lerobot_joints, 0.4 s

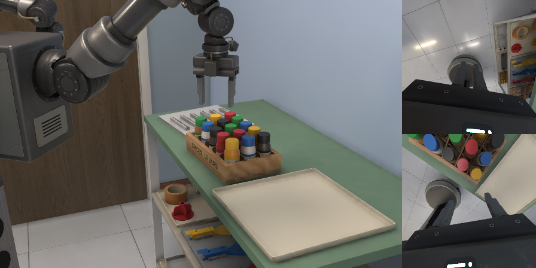R joints 5 133 -10 129 -58 30 132, 309 -505 1016, 0 0 -100, -1 -100 0, 70. L joints 116 21 -115 102 -70 21 0, 526 168 931, 0 0 -100, 19 -98 0, 16. Torso joints 640. Base. Camera -790 -868 1375, 87 32 -36, 34 -94 -2
{"right_j1.pos": 5.2, "right_j2.pos": 132.9, "right_j3.pos": -10.0, "right_j4.pos": 128.8, "right_j5.pos": -58.4, "right_j6.pos": 30.5, "right_j7.pos": 132.4, "right_grip.pos": 64, "left_j1.pos": 116.3, "left_j2.pos": 20.6, "left_j3.pos": -115.1, "left_j4.pos": 101.8, "left_j5.pos": -69.9, "left_j6.pos": 20.8, "left_j7.pos": 0.4, "left_grip.pos": 15, "t1.pos": 640.4, "forward.pos": 0.0, "left.pos": 0.0, "turn_left.pos": 0.0}

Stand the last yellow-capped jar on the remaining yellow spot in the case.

{"done": true}
